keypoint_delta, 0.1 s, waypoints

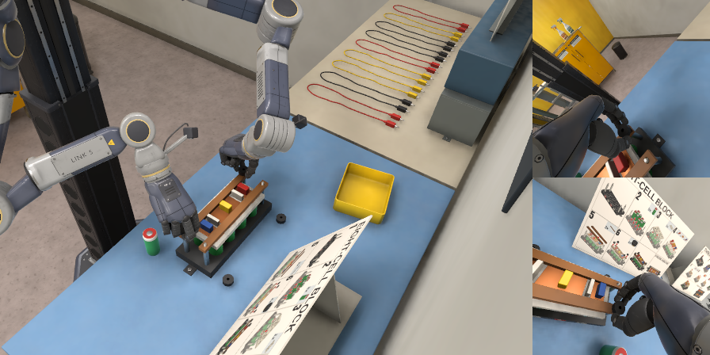R -138 777 568, -1 100 0, 63 0 -78, 19, tips 15 29 124, 24 63 126, 6 64 125, -10 41 65, -21 39 59. L -15 777 750, 0 100 1, 64 0 -77, 18, tips 15 -30 124, 24 -63 126, 7 -63 125, -10 -40 65, -21 -39 59. Base. Camera 889, 4 73 68, 100 -5 0

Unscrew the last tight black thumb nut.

R500499499503499478496499522t501514496i499493498m499491497r500500496l501500497 L500500501497499518503500478t501486496i499507498m499506498r500500496l501500497 B500499500
